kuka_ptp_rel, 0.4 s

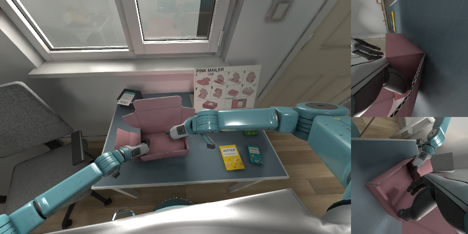R joints 65 39 -92 114 36 -49 -14, 437 -79 119, 49 -16 -86, 1 98 -18, 56, tips 15 11 124, 21 82 125, 4 83 125. L joints 20 38 -57 96 18 -16 -46, 459 116 26, 76 1 -65, -1 100 0, 0, tips 13 -39 124, 21 -51 125, 1 -51 125. Torso joints 326. Base. Camera 135 -11 654, 60 -9 -80, -15 -99 0

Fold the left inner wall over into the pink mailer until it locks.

R: PTP_REL {A1 4.20, A2 -7.25, A3 1.43, A4 -11.28, A5 22.99, A6 -2.38, A7 -4.93}
R: GRIP(57.0)
L: SET_middle({middle_x 0.0, middle_y 0.8, middle_z -1.0})
